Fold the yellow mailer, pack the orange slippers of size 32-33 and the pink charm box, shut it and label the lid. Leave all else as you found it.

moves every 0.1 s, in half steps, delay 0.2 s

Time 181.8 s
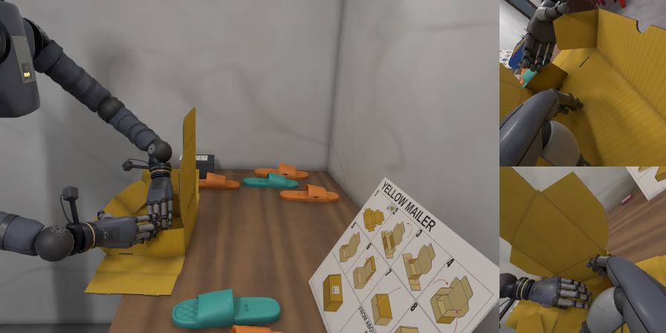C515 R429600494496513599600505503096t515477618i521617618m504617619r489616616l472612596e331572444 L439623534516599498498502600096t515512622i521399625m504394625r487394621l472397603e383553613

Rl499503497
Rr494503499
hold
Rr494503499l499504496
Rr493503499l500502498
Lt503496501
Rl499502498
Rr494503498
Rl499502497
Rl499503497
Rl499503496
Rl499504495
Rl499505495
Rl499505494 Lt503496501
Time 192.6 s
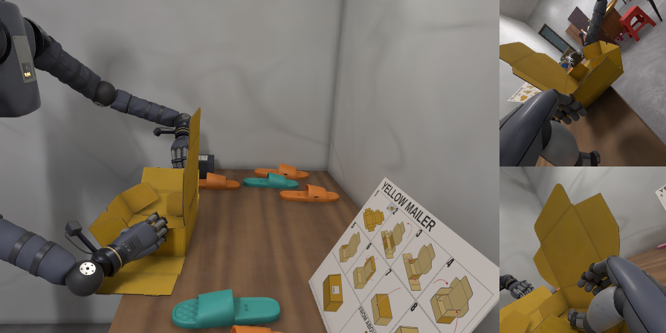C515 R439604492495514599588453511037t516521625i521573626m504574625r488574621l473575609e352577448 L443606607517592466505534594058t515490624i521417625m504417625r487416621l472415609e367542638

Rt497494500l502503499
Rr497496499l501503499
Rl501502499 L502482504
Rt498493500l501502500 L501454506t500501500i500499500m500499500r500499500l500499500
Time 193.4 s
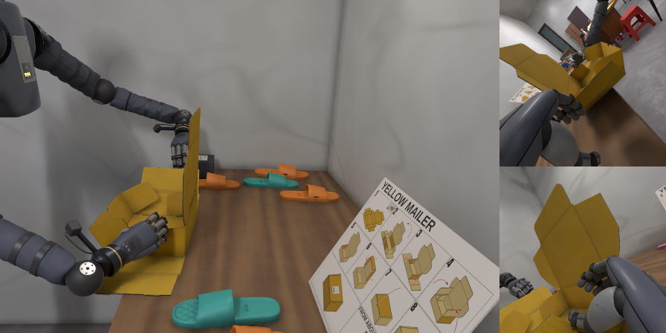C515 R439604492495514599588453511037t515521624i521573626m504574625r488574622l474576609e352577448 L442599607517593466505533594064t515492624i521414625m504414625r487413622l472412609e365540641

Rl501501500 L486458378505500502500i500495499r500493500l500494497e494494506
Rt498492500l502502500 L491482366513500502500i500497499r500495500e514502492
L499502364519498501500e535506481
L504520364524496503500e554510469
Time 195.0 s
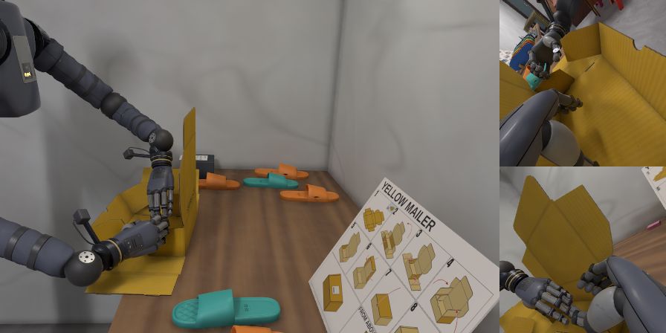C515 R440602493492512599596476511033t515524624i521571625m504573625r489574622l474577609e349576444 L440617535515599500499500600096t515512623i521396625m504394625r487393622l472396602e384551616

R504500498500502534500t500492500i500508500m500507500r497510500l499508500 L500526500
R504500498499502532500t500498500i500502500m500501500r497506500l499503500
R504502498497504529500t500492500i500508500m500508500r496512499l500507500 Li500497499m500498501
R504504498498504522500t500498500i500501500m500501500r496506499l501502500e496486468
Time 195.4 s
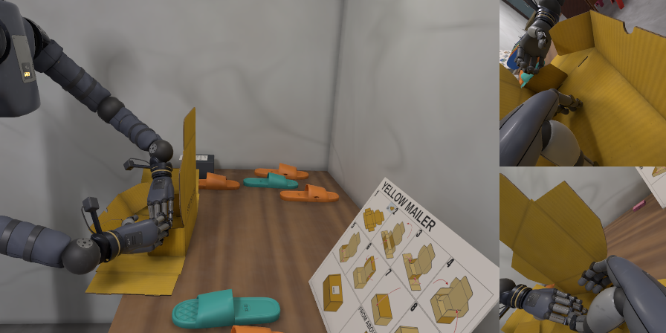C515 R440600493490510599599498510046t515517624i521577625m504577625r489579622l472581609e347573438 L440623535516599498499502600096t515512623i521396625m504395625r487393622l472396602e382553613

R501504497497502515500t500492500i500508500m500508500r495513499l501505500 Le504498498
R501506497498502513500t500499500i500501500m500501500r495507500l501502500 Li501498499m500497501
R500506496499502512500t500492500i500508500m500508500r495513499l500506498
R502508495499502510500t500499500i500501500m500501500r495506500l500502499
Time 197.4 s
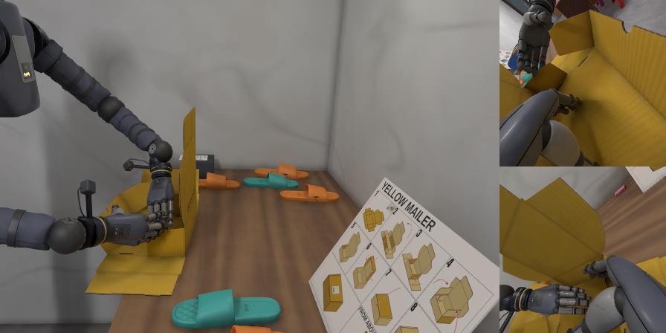C515 R435597494494512599599517504096t515487622i521606624m504607624r487615619l472606601e339568430 L440624535517599499499502600096t515513623i521394624m504392625r487393622l472396602e383553613

R494514501499502498500t500494496i500507496m500508496r492507494l500507495
R496514500t500497499i500503499m500503499r492503496l500502498 Lm500498501
R496514500500502500500t500494497i500506496m500506496r492509492l500505496
R496514500499502498500t499496498i500502498m500503498r492504496l500502498 Lt502498500i499501500
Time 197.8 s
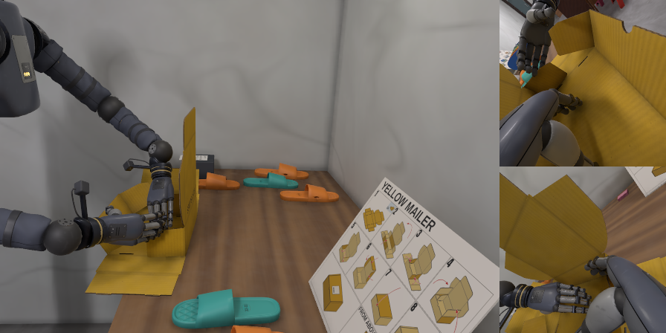C515 R433598494496513599599512503096t515482620i521612621m504612622r487620616l472611598e337568432 L440624535517599499499502600096t515513623i521394624m504392625r487393622l472396602e383553613

R496514500499502498500t500493496i500507495m500507495r493507493l499506495 Lm500498501
R496514500499500498500t499497498i500502499m500502499r493502498l500502498 Lm501499501
R496516500501500497500t500494496i500506496m500506496r493505495l499505495 Lt502496501
R495516503501500497500m500504497r493503497l499505495
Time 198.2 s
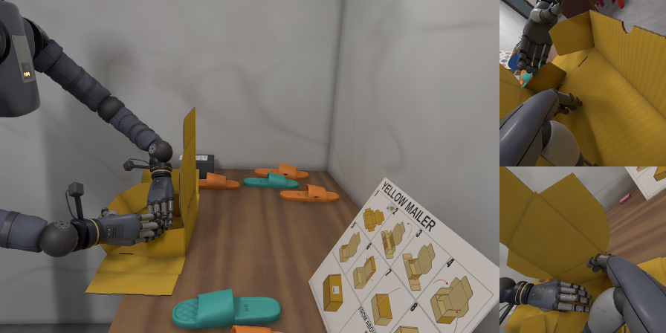C515 R431599495497514599600507502096t514476617i521617617m504618618r487625610l472615594e334569435 L440623535517599498500502600096t515513622i521394624m504392625r487393622l472396602e383553613

R496512502500500500500 Lt502495502m500500501
Rt501499499r494500499l500501499 Lt502494502i501501501
Rl500499501 Lt502494501
Rr495497502l501498502 Lt502495501m500501501
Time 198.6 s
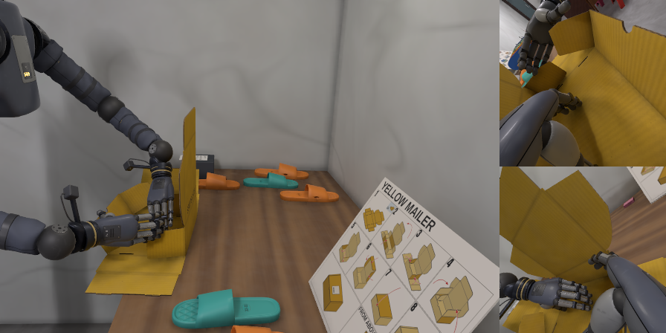C515 R430600496498514599600502502096t515470613i521623613m504624614r486630605l470622587e333570438 L440623535517599498499502600096t515513623i520394624m504392625r487393622l472396602e383553613

Rr495496503
Rr495496504 Lt502496501
Lm500502501
Rr495496504 Li500500499
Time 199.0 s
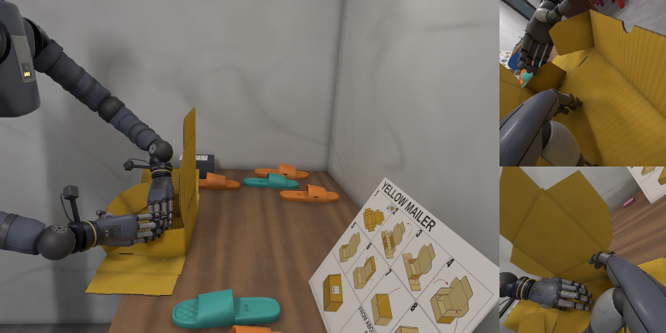C515 R430600496498514599600502502096t515470612i521623613m504624614r486628606l471620589e333570438 L440623535517599498500502600096t515512622i521395624m504392625r487393622l472396602e383553613

Rr495495504 Lt501496501m500503501
Rr496495503
Rr496496503 Li500500501
Rr496496502 Lm500503501
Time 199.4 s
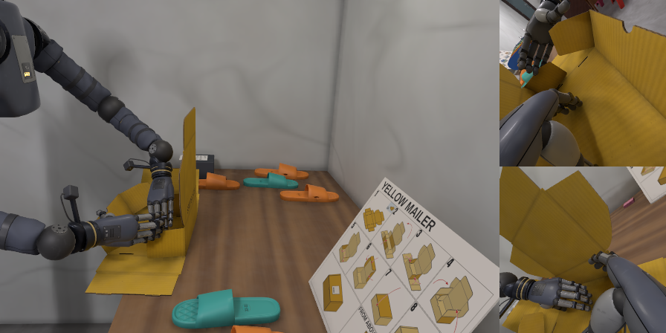C515 R430600496498514599600502502096t516470613i521623613m504624614r487626609l471620589e333570438 L440623535517599498500502600096t516512622i521395624m504392625r487393622l472396602e383553613

Li500500501
Lm500504501
hold
hold
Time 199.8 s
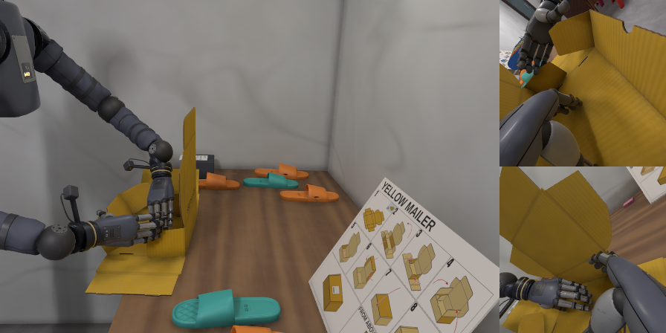C515 R430600496498514599600502502096t516470613i521623613m504624614r487623611l471620589e333570438 L440623535517599499500502600096t515513622i521394624m504392625r487393622l472396602e383553613

Rr496498501 Lm500504501
Lm500505501
hold
Rr496499501 Lm500505502
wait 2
Lm500506502
Rr497498501
Li500501500
Li500502500
Li500503500m500506502
Lt501496500i500504501
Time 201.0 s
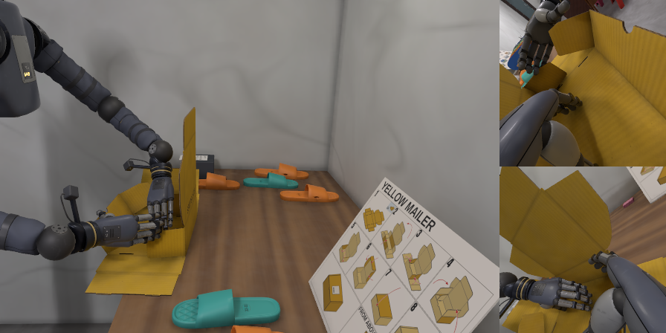C515 R430600496498514599600503502096t516470613i521623613m504624614r488624611l471620589e333570438 L440623534517599499500502600096t515512623i521395624m504393625r487393622l472396602e383553613

Li500507502
Li500508503
Lt501496501i500509503
Li500508502
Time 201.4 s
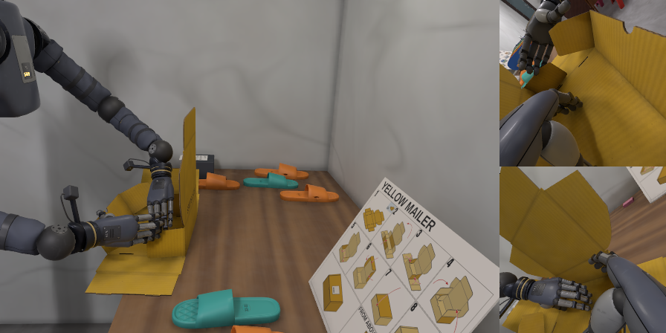C515 R430600496498514599600503502096t516470613i521623613m504624614r488624611l471620589e333570438 L440623534517599498500502600096t515512622i521397624m504394625r487393622l472396602e383553613

hold
Rr496499500
hold
Li500507502m501503501
Li500508502
R504508498r495499501
Lm501502501
hold
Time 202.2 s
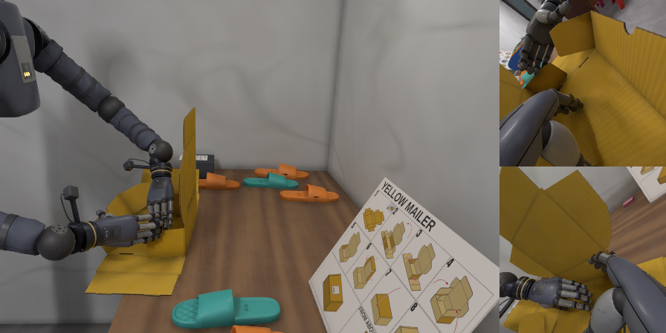C515 R430600496498514599600503502096t516470613i521623613m504624614r488624610l471620589e333570438 L440623534517599498500502600096t515512622i521399626m504395626r487393622l472396602e383553613

Lm501502500
hold
Lm501501500
Rr495499501 Li501508502
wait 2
Lm500501500
hold
Lm500501500
Lm499500500
R504508498501500502500t500503501i500498501m500499500r498496503l501497503 Lm500499500
R505510497501500497500t500512507i499492504m500496502r499496503
R507512496502500495500t500521509i499488505m500493502r499494504l501495505 Li500508501
R509512495501498493500t501530510i499484506m500491503r499495503l500497503
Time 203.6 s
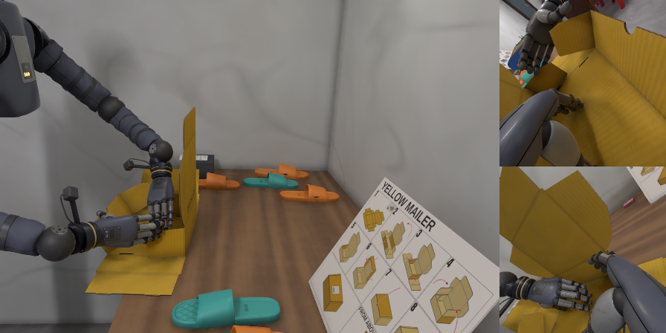C515 R430600496498514599600500502096t515474615i521620615m504622615r489622612l472617592e333570439 L440623534516599498499502600096t515511622i521399626m504394625r487393622l472396602e383553613

R509512495500498491500t501528507i500487505m500492502 Li500507502
R509510495500500491500t500522503i500490503m500494502r498497502l500498502 Li501509502
R511510494501500493500t499515501i500493503m500495503
R516508491502498495500t498512500i500490504m500492505
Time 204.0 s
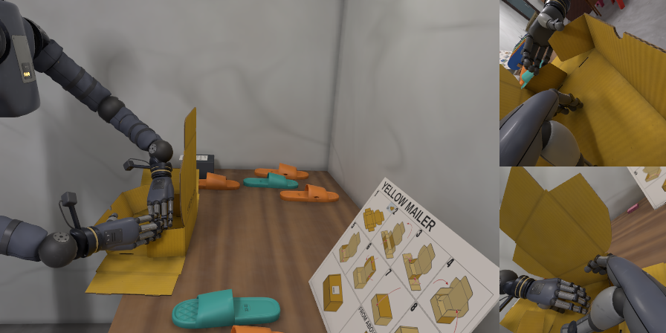C515 R431602495498514599600494503089t518505625i520604621m504613618r489618615l472614595e334571441 L440623534516599498500502600096t515511622i521399625m504394625r487393622l472396602e383553613

R520506491501498497500t498504500i500494503m500494504r498499501 Lt502497500
R519506492501498497500t497487499i500503500m500499502r498498502l500498501 Li501510502
R516508496t498469497i501512499m500503502r497496503l500495503
R515508499501500497500m500502502r497495503l500496503
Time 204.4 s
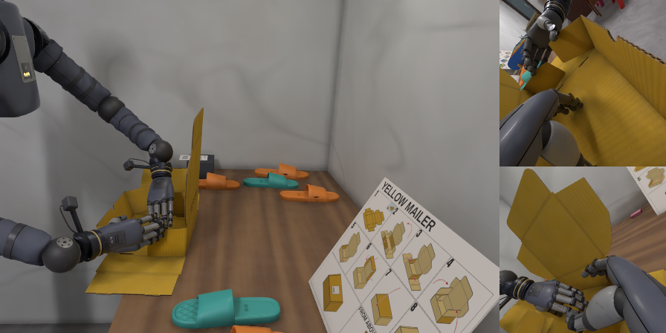C515 R433602494498514599599489504069t517517626i520595625m504605622r491615616l472613596e337573442 L440623534516599498500502600096t515511622i521398625m504394625r487393622l472396602e383553613

R513510500500498496500t498485497i500501501m499496502r497490504l499496504
R513512500500498496500t498499500i500501500m499501500r496496502l500496503
R512512498500498496500t498519503i500494501m499498500r496494502l500494504 Li501511503
R511514499501500493500t498536502i500486503m500494501r496495501l500496503
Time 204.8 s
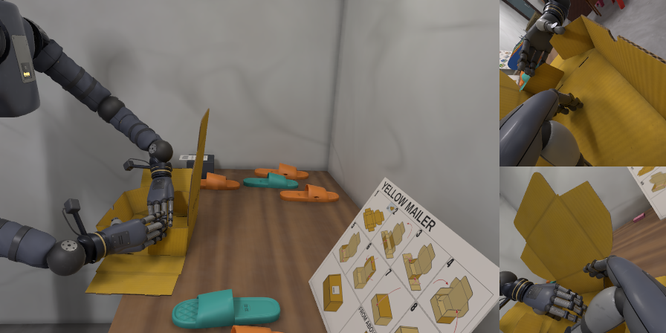C515 R435602493497514599599484505096t518489623i521605624m504605625r491608620l472607600e339573443 L440623534516599498499502600096t515511622i521398625m504394625r487393622l472396602e383553613

R512514501501500490500t500546497i499479504m500488501 Li501510502
R513514500501500490500t500536493i499481503m500488501r496495500l500497502
R513512500501498488500t500520493i500480499m500480499r496491500l500493503
R512514501500498487500t499497499i500489497m500487499r496491500l500492504
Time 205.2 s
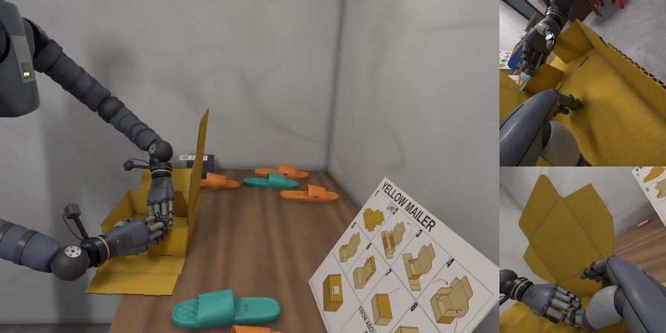C515 R436603493498514599597476505047t517531625i520588628m504598625r491601621l472601604e342575445 L440623534516599498499502600096t515511622i521399625m504394625r487393622l472396602e383553613

R510512501499500489500t499489502i500497497r498494500
R506512499500500496500t498479504i500507499m499501500r498496500l500498501
Rt496471504i501512500m499504501r498496500l500497501
Rt496472503i501511500r498496500l501496501
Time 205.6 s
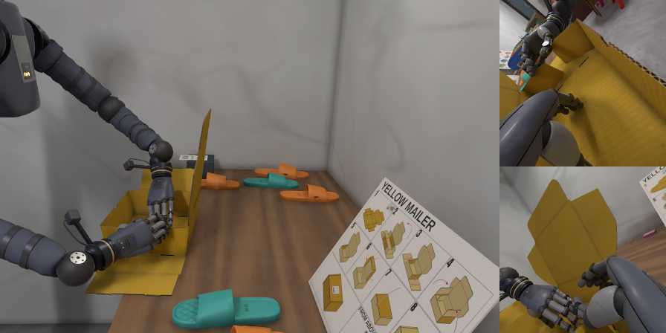C515 R438603493499514599594467506026t519537621i520575625m505583625r491592621l472594608e345576448 L440623534516599498499502600096t516511622i521399625m504394625r487393622l472396602e383553613

Rt495475501r498496500l501496501
Rt495480499m500501500r498496500
Rt495485498l501497501
Rt495491498r497497501l501496501
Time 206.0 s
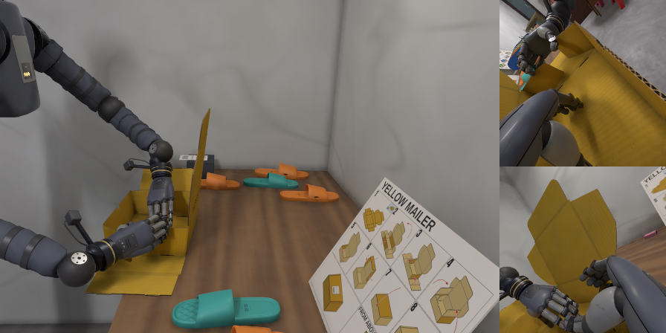C515 R438603493498515599594466507063t517508625i521587626m504586625r491589621l472591608e346576447 L440623534516599498500502600096t516511622i521399625m504394625r487393622l472396602e383553613

Rt498505500i500497500m500499500r497499500l501498501 Lt501497501
Rt500520500i500492500m500496499r497500500l501499500 Li500510502
Rt501532497i499486499m500492499
Rt501529495i499487499
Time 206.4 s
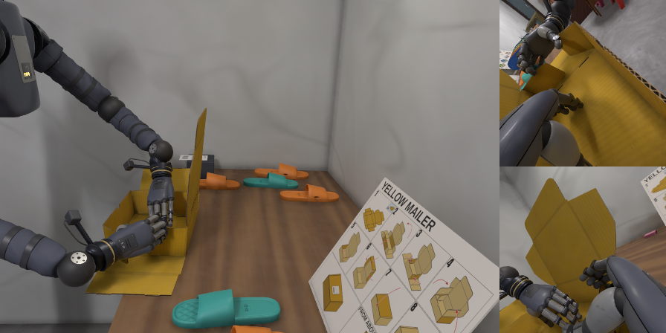C515 R438603493498515599594467507066t516504625i521585625m504586625r490587622l472590609e346576447 L440623534516599498500502600096t515511622i521399625m504394625r487393622l472396602e383553613

Rt500512498i500495500m500498500
Rt498494501i500504500m500502500
Rt498485503i500508501m500504501
Rt498484502i500508500m500504500 Li501510502
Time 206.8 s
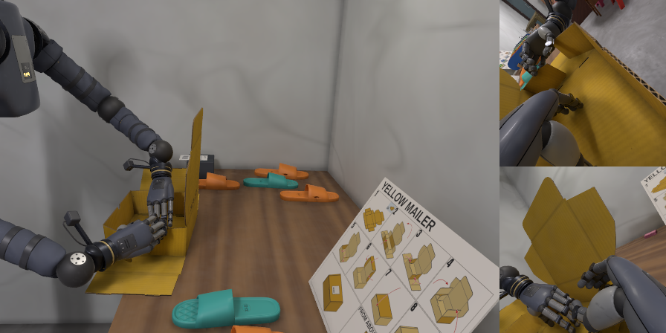C515 R438604493499515599594466506028t518534621i521573625m504580625r490588621l472588609e346576448 L440623534516599498500502600096t515511622i521399625m504394625r487393622l472396602e383553613

Rt498487501i500506500m500503500
Rt498490501i500505500m500502500
Rt498492500m500502500
Rt499493500i500502500
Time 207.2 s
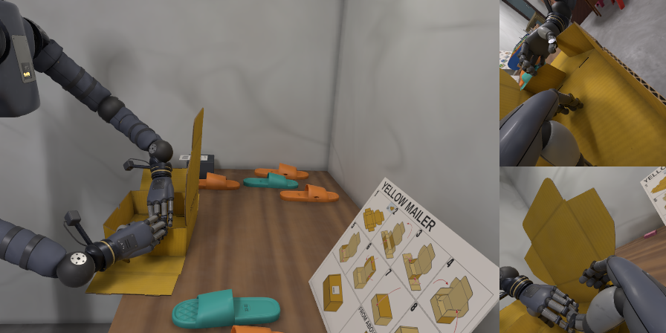C515 R438604493498515599594466507050t517518624i521582625m504584625r490587621l472588610e346576447 L440623534516599498500502600096t515511622i521399625m504394625r487393622l472396602e383553613

Rt499494500i500502500 Lt502497500
hold
hold
Rt499497499m500501500
Lt502498501
